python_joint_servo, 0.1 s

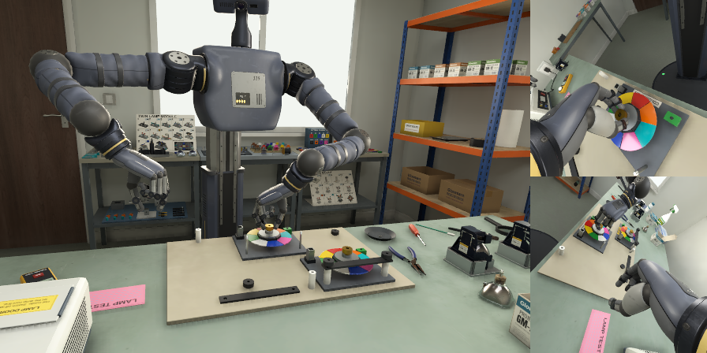R joints 51 88 -71 106 120 -52 -70, 401 -375 188, 0 0 -100, 34 94 0, 14, tips 15 27 124, 15 68 125, 6 44 74, -10 40 66, -21 39 60. L joints 50 18 -77 89 86 -72 -68, 371 -42 76, 0 0 -100, 64 77 0, 17, tips 17 -32 124, 23 -64 125, 6 -64 125, -10 -40 60, -21 -39 55. Torso joints 778. Base. Camera 1148 -489 444, -85 47 -24, 47 88 3
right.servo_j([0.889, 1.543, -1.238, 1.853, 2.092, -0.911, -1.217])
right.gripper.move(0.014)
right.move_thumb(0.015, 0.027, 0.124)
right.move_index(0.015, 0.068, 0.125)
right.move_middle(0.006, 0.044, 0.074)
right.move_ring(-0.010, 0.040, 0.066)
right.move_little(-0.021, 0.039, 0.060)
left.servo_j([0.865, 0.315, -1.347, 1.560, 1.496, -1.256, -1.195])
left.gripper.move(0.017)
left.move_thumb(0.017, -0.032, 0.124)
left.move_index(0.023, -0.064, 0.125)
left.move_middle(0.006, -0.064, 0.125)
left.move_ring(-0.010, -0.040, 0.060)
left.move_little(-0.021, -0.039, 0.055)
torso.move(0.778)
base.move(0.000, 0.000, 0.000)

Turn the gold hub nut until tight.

right.servo_j([0.889, 1.543, -1.238, 1.853, 2.093, -0.911, -1.218])
right.move_thumb(0.015, 0.027, 0.125)
right.move_middle(0.006, 0.043, 0.074)
left.servo_j([0.955, 0.154, -1.418, 1.352, 1.610, -1.528, -1.661])
left.gripper.move(0.002)
left.move_thumb(0.015, -0.040, 0.122)
left.move_index(0.023, -0.061, 0.124)
left.move_middle(0.006, -0.059, 0.123)
left.move_ring(-0.010, -0.040, 0.059)
left.move_little(-0.021, -0.039, 0.053)
